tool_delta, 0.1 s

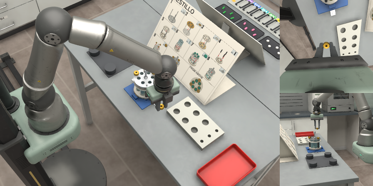R 79 1007 669, 0 100 0, 89 0 45, 21. Base. Camera 2004, 0 81 59, 100 0 0

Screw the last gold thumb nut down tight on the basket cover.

R550504487500500458494 B500500500
